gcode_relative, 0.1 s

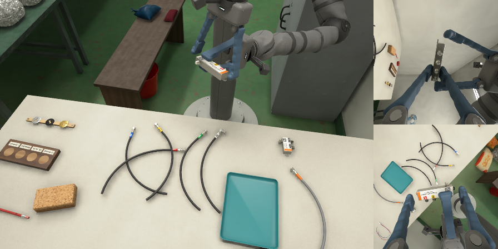R 653 -22 295, 20 -18 -96, -65 -76 1, 124. L 639 -42 281, 73 -63 26, -20 17 97, 16. Camera 1228 13 753, -61 -13 -78, -16 99 -4

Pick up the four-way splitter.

T1 G91 G1 X-2.9 Y2.6 Z14.6
T2 G91 G1 X0.0 Y0.0 Z0.0 A0.0 B0.0 C0.0 S0.4
